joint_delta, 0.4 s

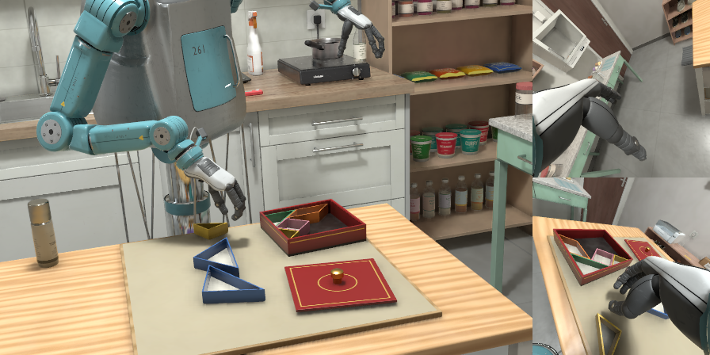R joints -30 15 0 129 11 -57 30, 296 -239 77, 6 27 -96, 97 -24 -1, 24, tips 15 27 124, 24 66 125, 6 66 125. L joints 61 110 -68 129 76 -46 29, 335 447 323, 0 0 -100, -100 0 0, 96, tips 15 12 123, 21 -106 124, 4 -106 125. Torso joints 541. Base. Camera 1122 -1495 641, -48 82 -31, 87 48 -6

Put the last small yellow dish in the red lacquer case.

R399480541502517604519501t500500500i500500500 L500500500500499499501500 B500500500
